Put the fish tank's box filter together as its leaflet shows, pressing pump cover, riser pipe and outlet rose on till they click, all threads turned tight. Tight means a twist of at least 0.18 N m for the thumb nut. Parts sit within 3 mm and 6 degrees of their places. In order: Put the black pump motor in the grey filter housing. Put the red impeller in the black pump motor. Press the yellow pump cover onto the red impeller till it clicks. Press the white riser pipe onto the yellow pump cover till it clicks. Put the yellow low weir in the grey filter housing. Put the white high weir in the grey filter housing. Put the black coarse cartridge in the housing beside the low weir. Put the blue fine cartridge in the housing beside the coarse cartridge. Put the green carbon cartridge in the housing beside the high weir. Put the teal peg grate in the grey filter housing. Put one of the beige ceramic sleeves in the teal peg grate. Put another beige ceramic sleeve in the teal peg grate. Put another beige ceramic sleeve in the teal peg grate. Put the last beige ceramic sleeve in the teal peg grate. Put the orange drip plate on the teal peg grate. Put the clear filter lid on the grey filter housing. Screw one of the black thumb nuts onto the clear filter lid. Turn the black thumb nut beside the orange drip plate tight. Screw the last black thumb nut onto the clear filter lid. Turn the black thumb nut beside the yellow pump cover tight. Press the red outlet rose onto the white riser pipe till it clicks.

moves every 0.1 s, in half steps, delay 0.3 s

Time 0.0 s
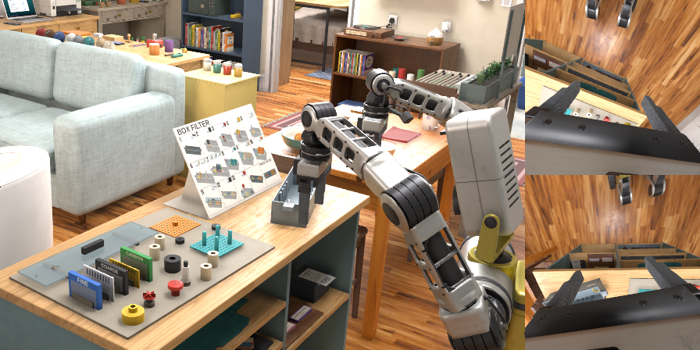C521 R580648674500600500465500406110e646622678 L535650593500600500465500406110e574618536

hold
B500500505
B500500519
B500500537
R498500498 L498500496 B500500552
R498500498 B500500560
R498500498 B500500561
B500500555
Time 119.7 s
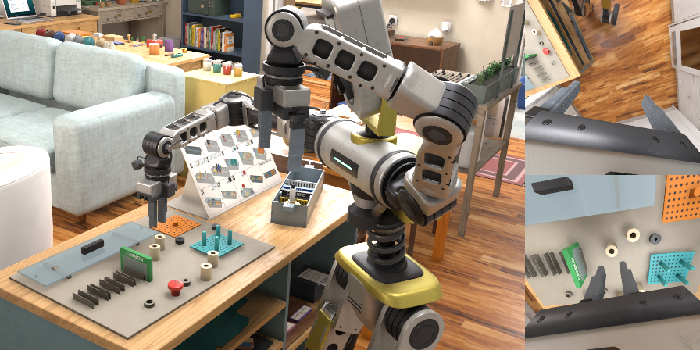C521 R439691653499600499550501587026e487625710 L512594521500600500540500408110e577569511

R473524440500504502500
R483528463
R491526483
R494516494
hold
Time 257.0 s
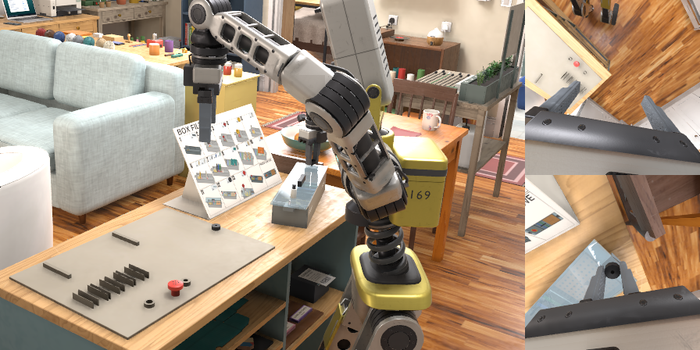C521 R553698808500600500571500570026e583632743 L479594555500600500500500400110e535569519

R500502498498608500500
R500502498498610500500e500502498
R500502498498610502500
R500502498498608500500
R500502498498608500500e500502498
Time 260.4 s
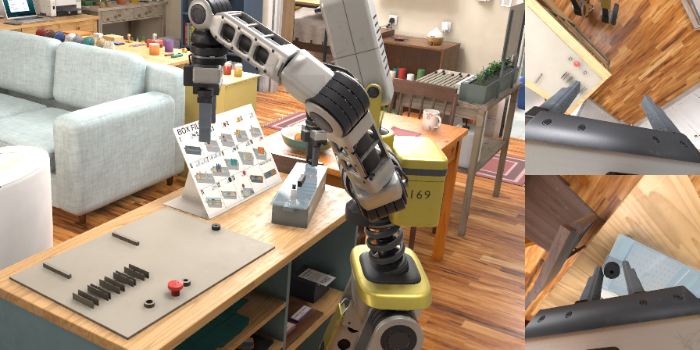C521 R553698807499600500548500412035e583631743 L479594555500600500500500400110e535569519

R500500500502392500500
R500500500502392500500
R500500500500390500500
R500500502500390500500e496506500
R500500500500392500500
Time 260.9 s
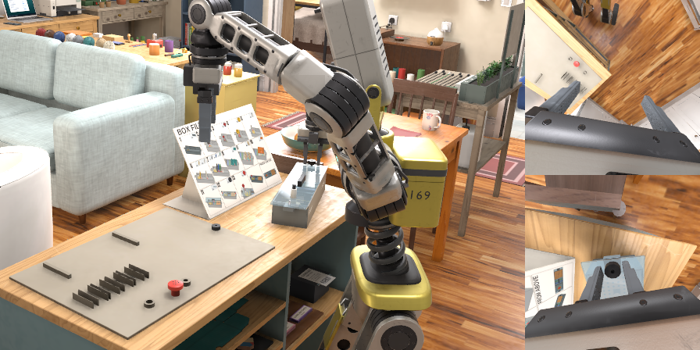C521 R553698807500600500600500496035e584632743 L479594555500600500500500400110e535569520

R500500500500392500500
R500500500502390500500
R500500500502390500500e504504498
R500500500500392500500
R500500500500392500500
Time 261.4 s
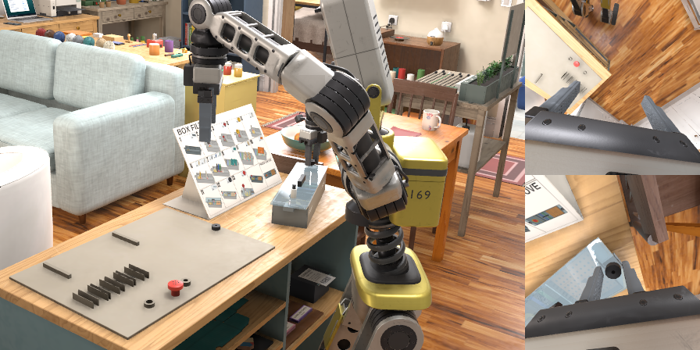C521 R553698807500600500555500584035e583632743 L479594555500600500500500400110e535569519

R500500500500390500500
R500500500500390500500e498504502
R500500500500392500500
R502500500500392500500
R500500500500390500500e500504498
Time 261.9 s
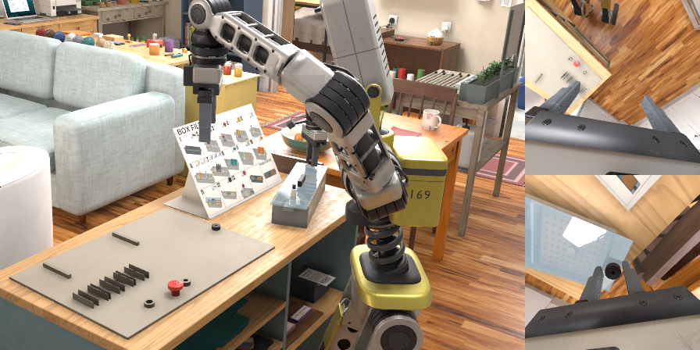C521 R553698807500600500456500590035e583631743 L479594555500600500500500400110e535569519

R500500500500390500500
R500500500500392500500
R500500500500408500500
R498500500500450502500
R500500500
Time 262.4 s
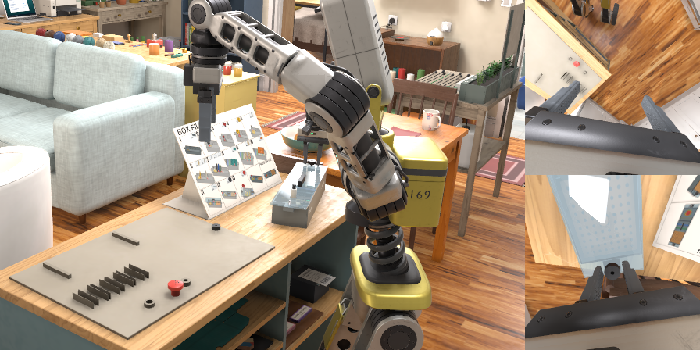C521 R553698807500600500400500509035e583632743 L479594555500600500500500400110e535569519

hold
R500500500500500498465
hold
R498500500500500500500
hold
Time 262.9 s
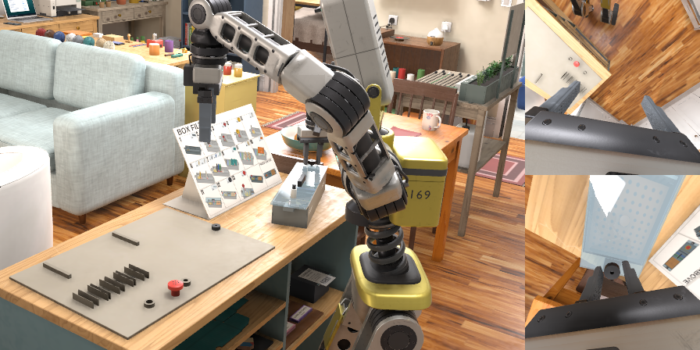C521 R553698807499600500403499477035e583631743 L479594555500600500500500400110e535569519

R500500500500518500500
R500500500500560500500e502506498
R500500500500594500500
R500500500500606500500
R500500500500608500500e502502498
R500500500498610500500
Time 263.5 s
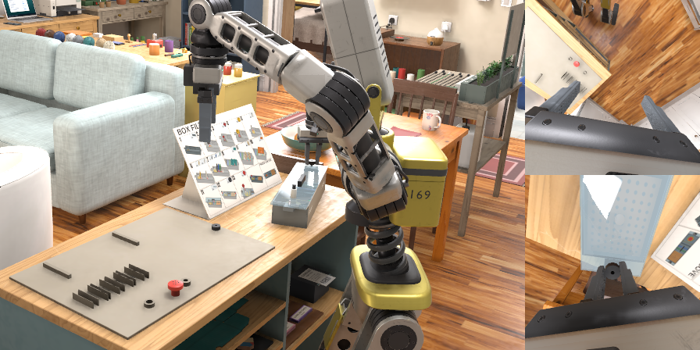C521 R553698807500600500400500497025e583632743 L479594555500600500500500400110e535569519

R500500500498610500500
R500500498500610500500
R500500498500608500500e504504500
R500500498498608500500
R500500498498610500500
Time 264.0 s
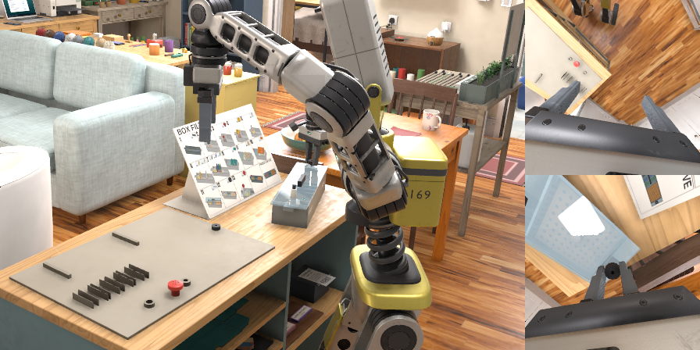C521 R553698807500600500445500584025e583632743 L479594555500600500500500400110e535569519

R500500498498610500500e500502498
R500500498498610500500
R500500498498610500500
R500500496498608502500e502502500
R500500496498608502500
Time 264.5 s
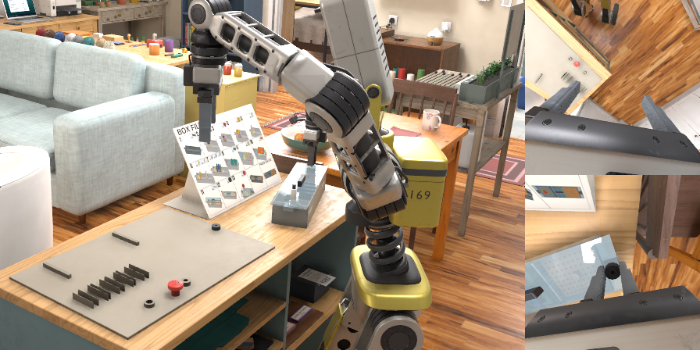C521 R553698808500600500534500594025e583632743 L479594555500600500500500400110e535569520

R500500496498610502500
R498500496498610500500e498504500
R498500496498610500500
R498500498498608502500
R498500498498608502500
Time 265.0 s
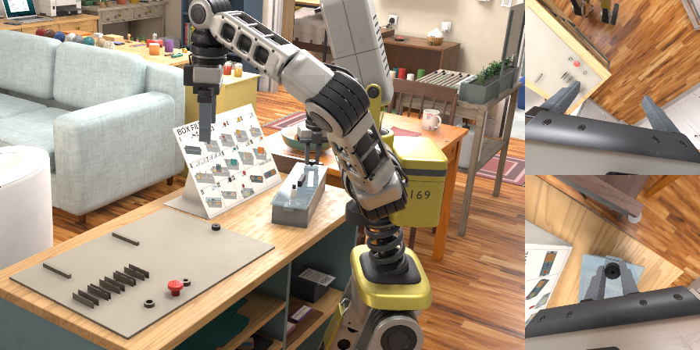C521 R553698808500600500600500510025e583631743 L479594555500600500500500400110e535569520

R498500498498610500500e498504500
R498500498498610500500
R498500498498608502500
R498500498498608502500e500502500
R498500498498610500500
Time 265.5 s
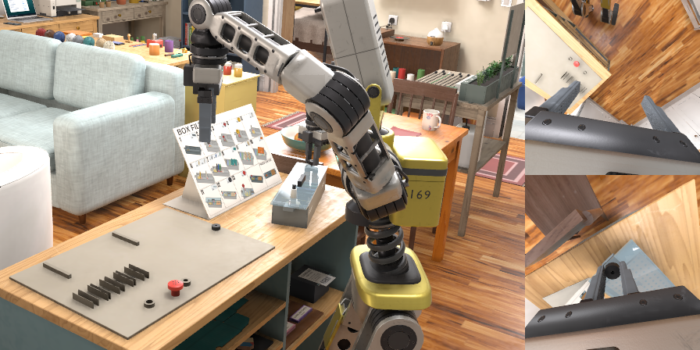C521 R553698808500600500568500426024e583632743 L479594555500600500500500400110e535569519

R498500498498610500500
R498500498498608502500e500502500
R498500498498592502500
R498500500500550500500
R498500500500516500500
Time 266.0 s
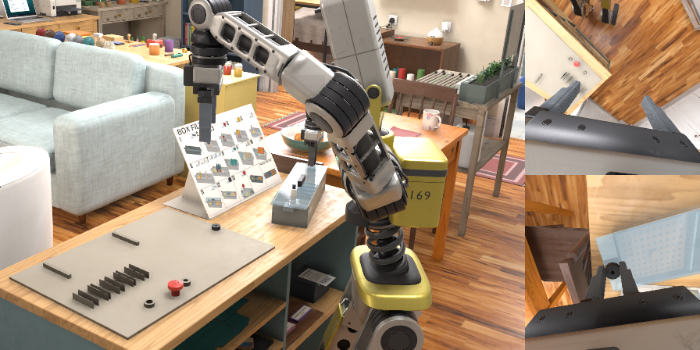C521 R553698807500600500462500408024e583631743 L479594555500600500500500400110e535569520

hold
hold
R498500500500498502510
hold
hold
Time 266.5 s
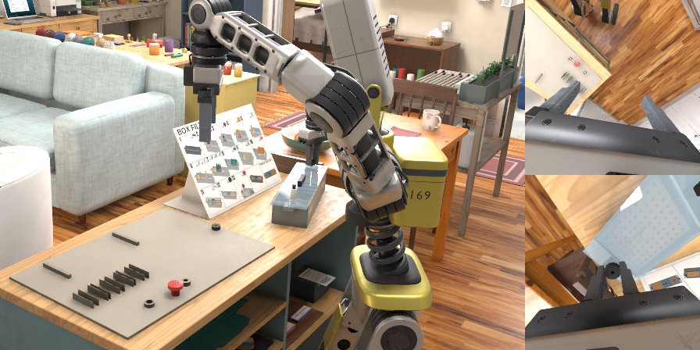C521 R553698807500600500427500432024e583632743 L479594555500600500500500400110e535569520

hold
R502500500500484500500
R502500500500442500500
R500500500500406500500e498504500
R500500500500392500500
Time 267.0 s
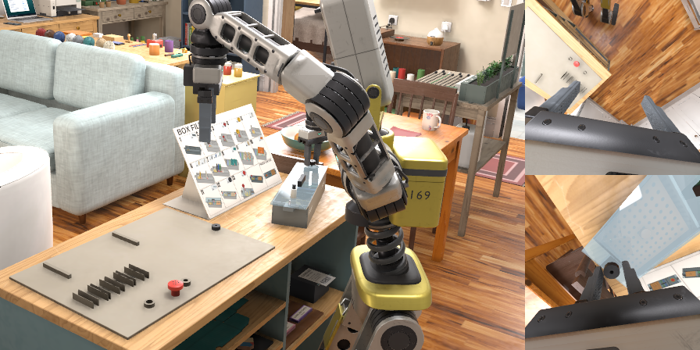C521 R553698807499600500428499430034e583632743 L479594555500600500500500400110e535569520

R500500500502390500500
R500500500502390500500
R500500500500392500500e498504498
R500500500502392500500
R500502500502390500500
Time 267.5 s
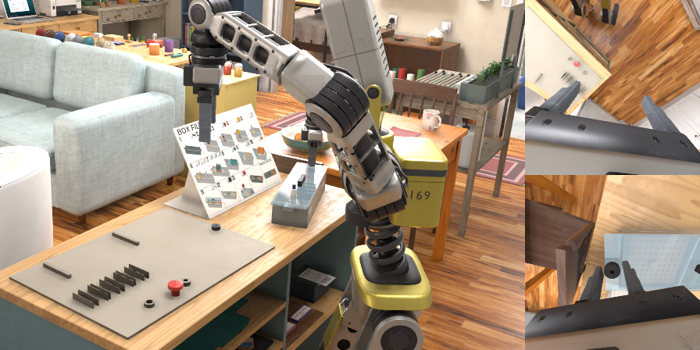C521 R553698807499600500499500400034e583632743 L479594555500600500500500400110e535569520

R502500500502390500500
R500500500500392500500e498504500
R500500500500392500500
R498500500502390500500
R500500500502390500500
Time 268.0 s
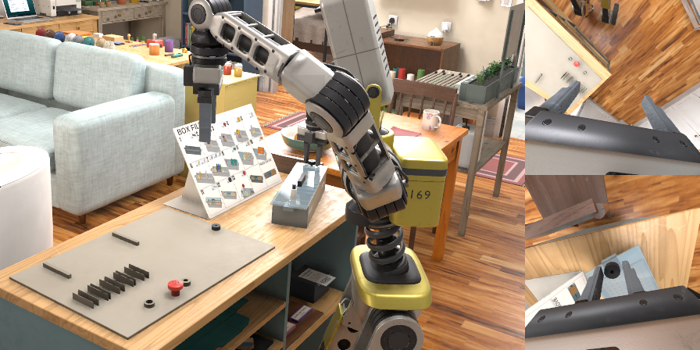C521 R553698807499600500590501457034e583631743 L479594555500600500500500400110e535569519

R500500500500392500500e498504500
R500500500500392500500
R500500500500390500500
R500500500502390500500e500502502
R500500500502392500500
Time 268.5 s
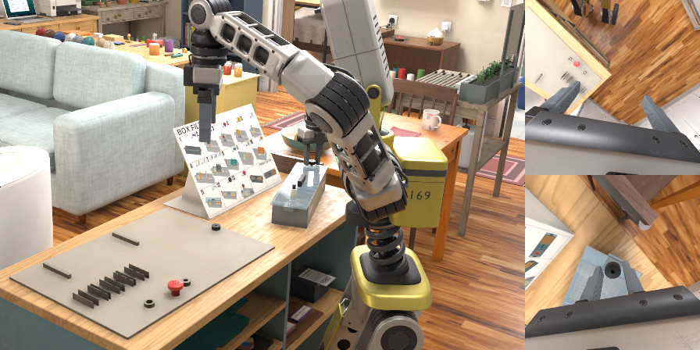C521 R553698807499600499584501554034e583632743 L479594555500600500500500400110e535569520

R500500500500392500500
R500500500500390500500e500504498
R500500500500390500500
R502500500500392500500
R500500500500392500500
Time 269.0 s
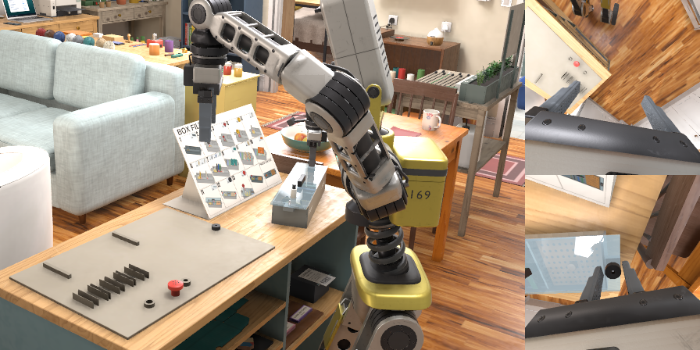C521 R553698807500600500507500600034e583631743 L479594555500600500500500400110e535569519

R500500500500390500500e500504498
R500500500500390500500
R500500500500392502500
R498500500500392502500
R500500500502408500500e504504498
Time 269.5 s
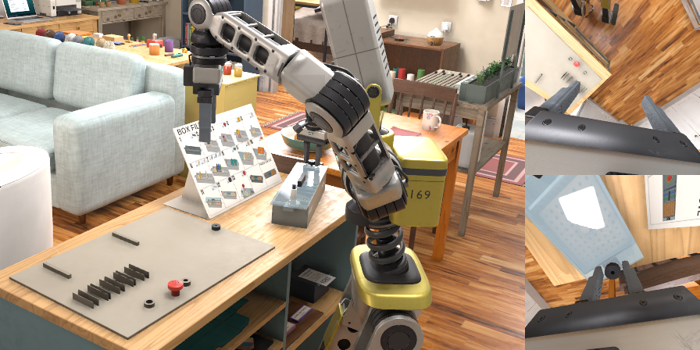C521 R553698807500600500418500557034e583632743 L479594555500600500500500400110e535569519

R500500500502450500500
R500500500500486500500
hold
R500500500500500500465
hold
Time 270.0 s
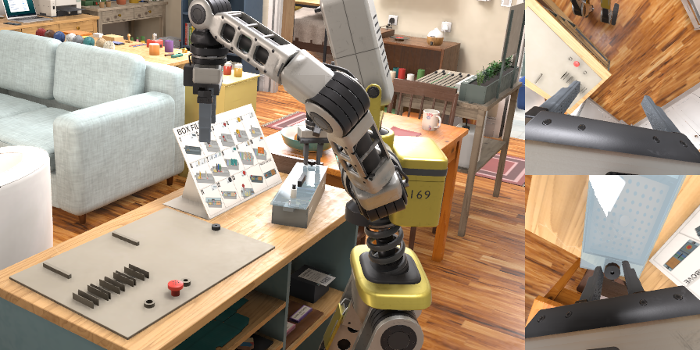C521 R553698807499600500403499477034e584632743 L479594555500600500500500400110e535569519

hold
hold
R500500500500518500500
R500500500500560500500
R500500500498594500500
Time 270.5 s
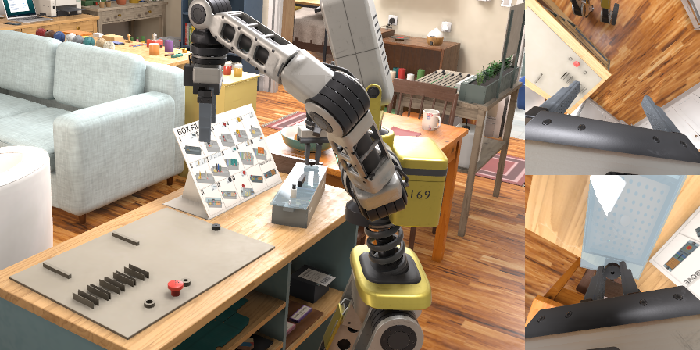C521 R553698807499600500403499477025e583632743 L479594555500600500500500400110e535569519

R500500500498606500500e498502500
R500500500500608500500
R500500500500610500500
R500500500500610500500e502502498
R500500498498608500500
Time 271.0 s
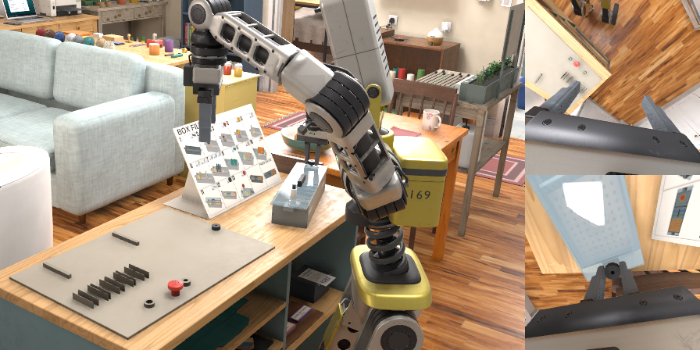C521 R553698807499600500411500545025e583632743 L479594555500600500500500400110e535569519

R500500498498608500500
R500500498498610500500e500502500
R500500498498610500500
R500500498498608500500
R500500498498608500500e498502500
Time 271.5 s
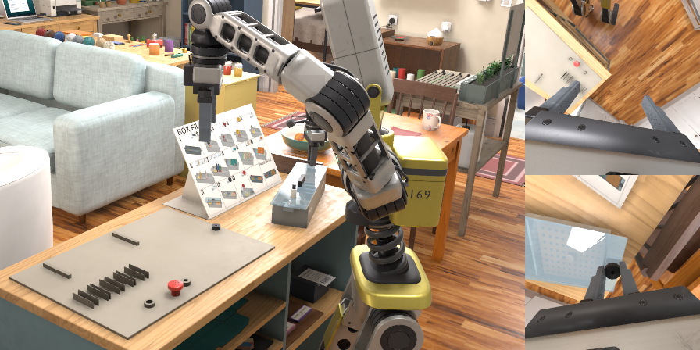C521 R553698808499600500493500600025e583631743 L479594555500600500500500400110e535569519

R500500498498610500500
R500500496498610500500
R500500496498608500500
R500500496498608502500e500504502
R500500496498610502500
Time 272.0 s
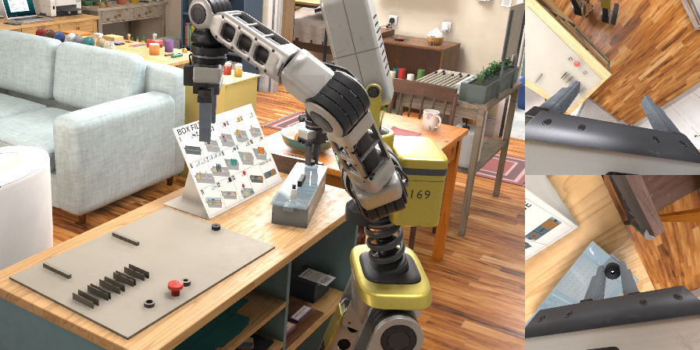C521 R553698808500600501575500566025e583632743 L479594555500600500499500400110e535568519

R498500496498610502500
R498500496498608502500e500502502
R498500498498608502500
R498500498498610502500
R498500498498610502500e498504502
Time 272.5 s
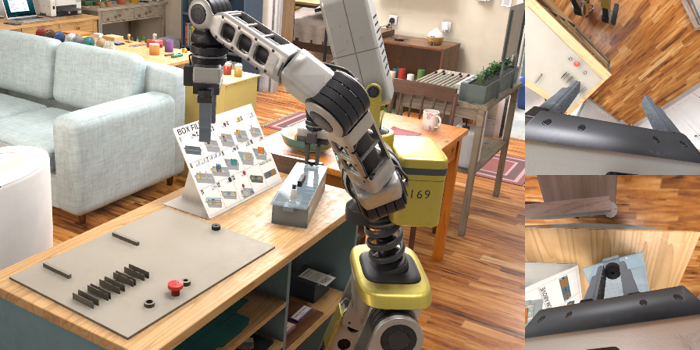C521 R553698808500600501592500460025e584631743 L479594555500600500500500400110e535568519

R498500498498608502500
R498500498498608500500
R498500498498608500500e498502500
R498500498498610500500
R498500498498610502500
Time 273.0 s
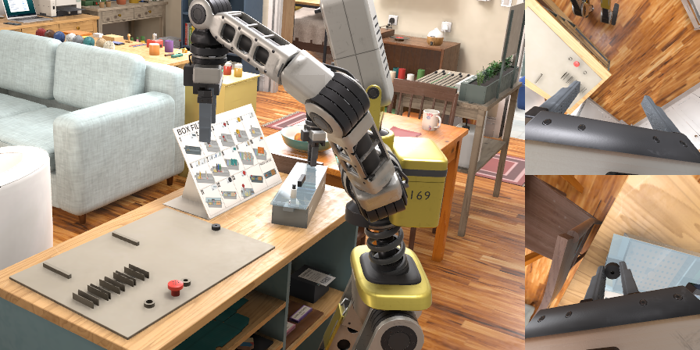C521 R553698808500600500513500401025e583632743 L479594555500600500500500400110e535569520

R498500498498592502500
R498500498498550500500
hold
hold
R498500498500498502510
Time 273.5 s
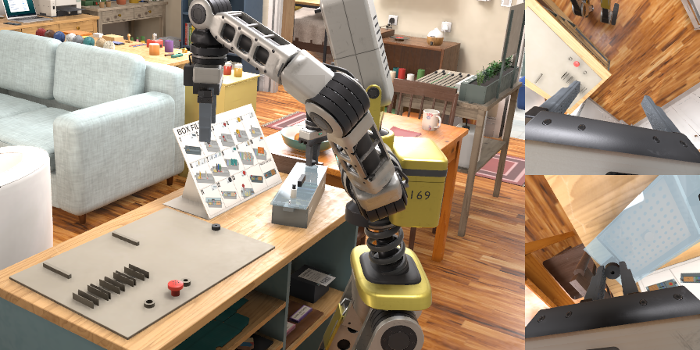C521 R553698807500600500429500430024e583631743 L479594555500600500500500400110e535569520

hold
R500500500500500500500
hold
R502500500500496500500
R500500500500462500500e498508502
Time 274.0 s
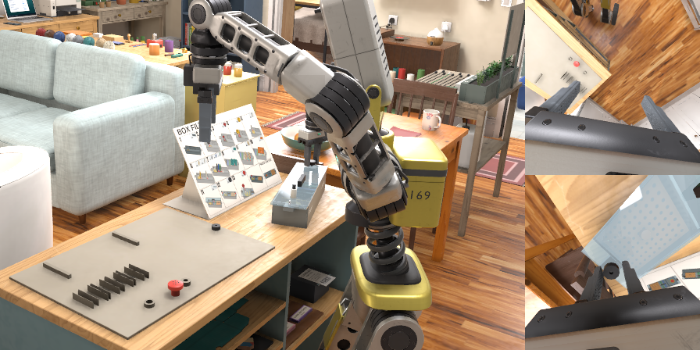C521 R553698807499600500428500431034e584631743 L479594555500600500500500400110e535569520

R500500500500420500500
R500500500500398500500
R500500500500392500500e498502500
R500500500500390500500
R500500500502390500500
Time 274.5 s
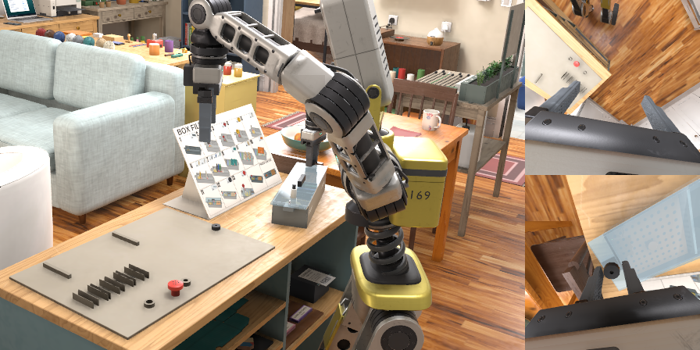C521 R553698807500600500460500409034e583632743 L479594555500600500500500400110e535569520

R500500500502390500500
R500500500500392500500e498502500
R500500500500392500500
R500500500500390500500
R500500500502390500500e504504498
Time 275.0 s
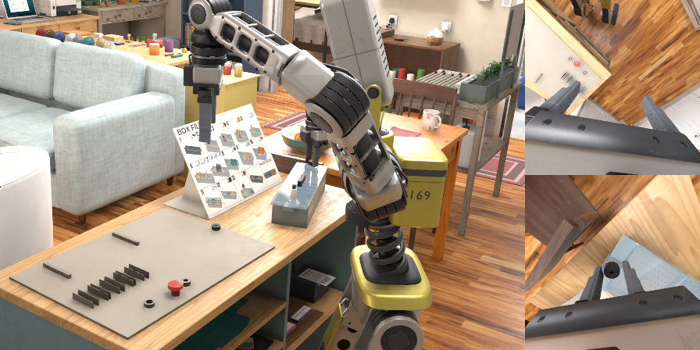C521 R553698807500600500558500418034e583631743 L479594555500600500500500400110e535569520

R500500500502392500500
R500500500500392500500
R500500500500390500500e500502498
R500500500500390500500
R500500500500392500500
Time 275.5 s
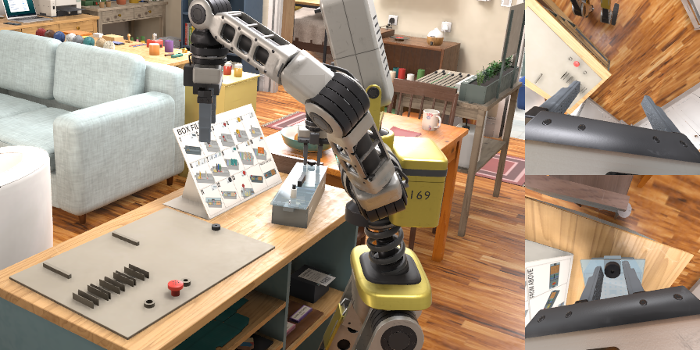C521 R553698807500600500600500507034e584632743 L479594555500600500500500400110e535569520

R500500500500392500500
R500500500500390502500e500504500
R500500500500390502500
R502500500502392500500
R500500500502392500500e502502500
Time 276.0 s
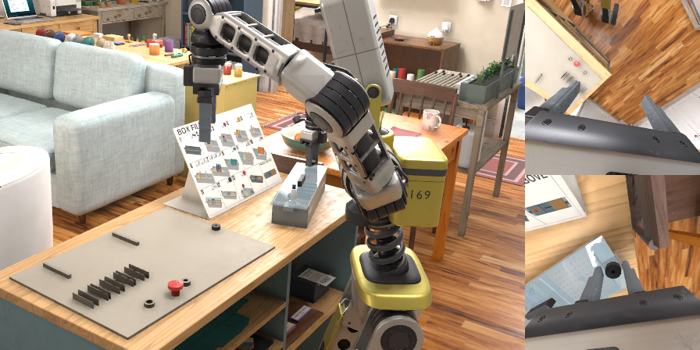C521 R553698807500600500545500589034e583631743 L479594555500600500500500400110e535569519

R500500500500392500500
R500500500500390500500
R500500500500390500500e498504500
R500500500500392500500
R500500500500392500500
